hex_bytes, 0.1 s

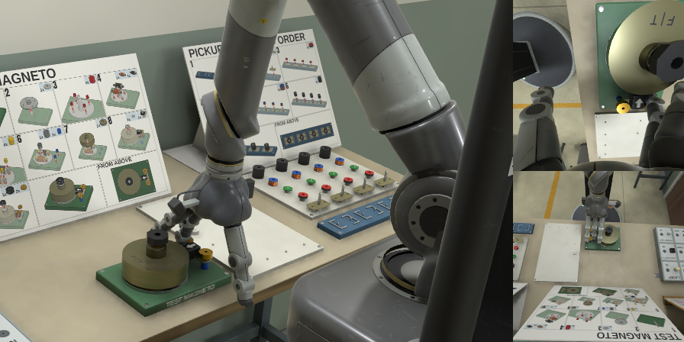R 8 734 1250, -2 100 1, -63 -2 77, 152, tips 0 -93 176, 30 125 157, 0 95 177, -30 124 157. Camera 778, 5 40 91, 99 -11 0

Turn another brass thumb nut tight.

7F17E87C78008007FD0008008008008008008008007F3801800800800
